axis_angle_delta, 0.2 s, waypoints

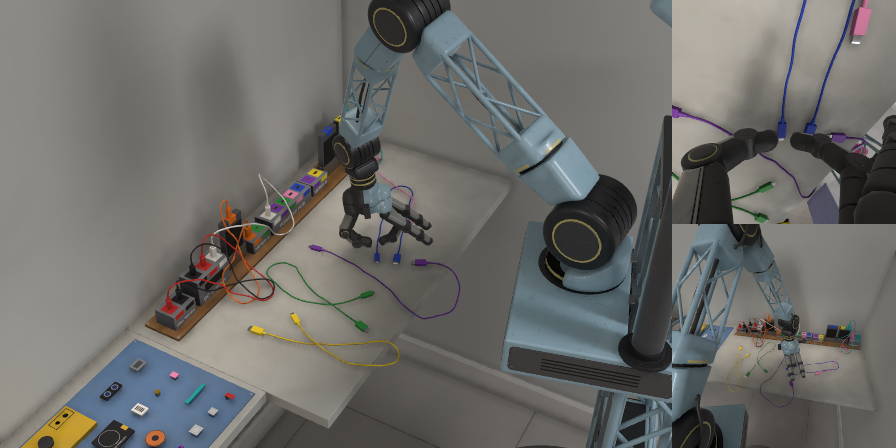R 528 -290 859, -17 -1 -99, -95 -25 17, 14, tips 0 -20 158, 30 124 157, 0 18 160, -30 124 157. Base. Camera 116 1435 2290, 22 -76 -61, -96 -27 -2

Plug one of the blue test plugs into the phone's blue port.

position: -0.1 -0.9 -1.0; rotation: -0.14 -0.18 -0.97 0.4; gripper: 1.5; thumb: 0.0 0.0 0.0; index: 0.0 0.0 0.0; middle: 0.0 0.0 0.0; ring: 0.0 0.0 0.0
base: 0.0 0.0 0.0
